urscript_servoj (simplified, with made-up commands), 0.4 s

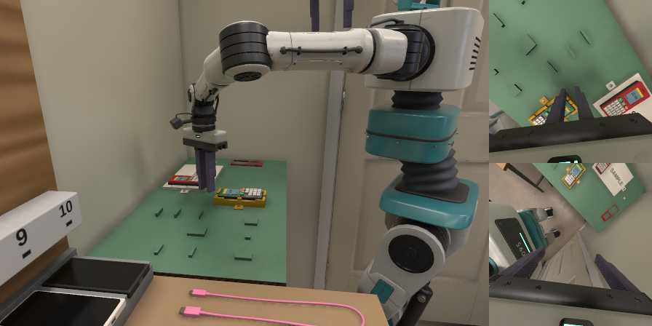R joints 153 7 -105 76 150 -108 0, 313 -27 504, -3 -11 -99, 92 -40 1, 128. L joints 92 58 -110 91 -89 72 -58, 479 362 56, -1 0 -100, 100 0 -1, 22. Torso joints 388. Base. Camera -126 938 388, 60 -74 -30, -78 -63 0
right: servoj([2.6641, 0.1268, -1.8387, 1.3313, 2.6259, -1.8827, -0.0049])
right: rq_move(0)
left: servoj([1.5992, 1.0205, -1.9206, 1.5797, -1.5507, 1.2484, -1.0172])
left: rq_move(211)
set_torso([0.388])
set_base([0.000, 0.000, 0.0000])

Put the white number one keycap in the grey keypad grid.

right: servoj([2.6633, 0.1279, -1.8390, 1.3340, 2.6261, -1.8810, -0.0042])
left: servoj([1.5206, 0.8156, -1.8653, 0.9608, -1.4043, 1.2836, -1.8390])
set_base([0.000, 0.000, 0.0004])
